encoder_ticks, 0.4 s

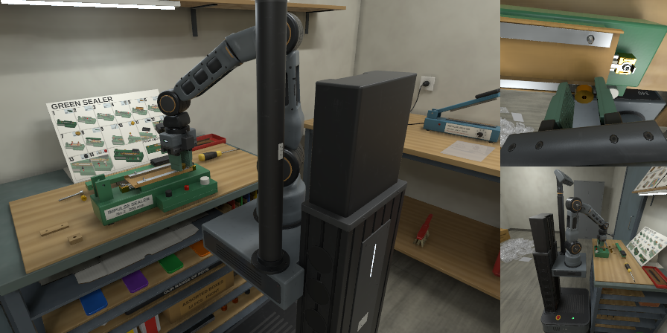R joints -31 -5 130 0 55 17, 320 156 117, 0 1 -100, 23 -97 -1, 31. Torso joints 430. Base. Camera -452 576 467, 68 -62 -39, -68 -74 -2
1698,1988,3533,2053,2671,2244,31,430,0,0,2048

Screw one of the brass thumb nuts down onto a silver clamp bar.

1700,1990,3530,2052,2674,1616,31,430,0,0,2048
